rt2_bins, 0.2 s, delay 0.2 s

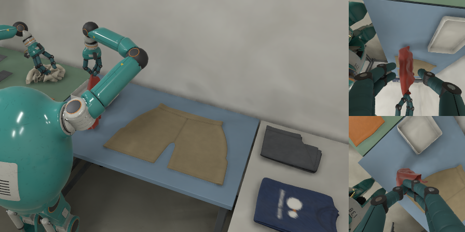R 438 -109 1139, 9 4 -99, 71 -70 4, 0, tips 0 -5 146, 12 0 146, -12 5 149. L 450 127 1099, -8 -64 -77, 100 -9 -3, 45, tips 0 32 145, 12 -30 147, -12 -31 147. Base. Camera -1027 -789 2093, 79 14 -60, 23 -97 9

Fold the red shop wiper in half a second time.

0 128 129 128 129 129 148 255 128 128 128 128 128 128 128 128 128 128 128 128 128 128 128 164 128 128 128 128 128 128 128 128 128 128 128 128
